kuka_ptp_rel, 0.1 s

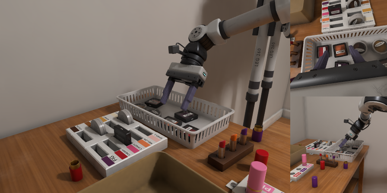R joints -27 107 106 118 -57 -70 80, 758 -214 71, 63 -3 -78, -4 -100 0, 65. Torso joints 574. Camera 1246 111 316, -69 -63 -36, -66 75 -3

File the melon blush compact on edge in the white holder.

PTP_REL {A1 0.32, A2 -0.95, A3 0.94, A4 -0.28, A5 1.29, A6 0.13, A7 -0.50}
